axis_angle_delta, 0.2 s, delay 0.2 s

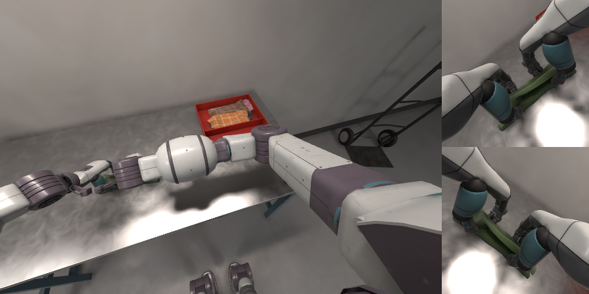R 540 245 36, 0 8 -100, 98 18 1, 39, tips 22 30 152, 30 89 154, 6 91 154. L 540 356 36, -1 -7 -100, -97 22 0, 38, tips 22 -31 152, 29 -88 154, 6 -91 154. Base. Head -14 54. Camera 164 -18 672, 56 -14 -81, -25 -97 0

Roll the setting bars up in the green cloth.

right position: 0.0 0.0 0.1; gripper: 1.8; thumb: 0.0 0.6 0.0; index: 0.0 -0.6 0.0; middle: 0.0 -0.6 0.0
left position: 0.0 0.0 0.1; gripper: 2.8; thumb: 0.0 -0.6 0.0; index: 0.0 0.5 0.0; middle: 0.0 0.5 0.0
base: 0.0 0.0 0.0
head: 0.1 0.0
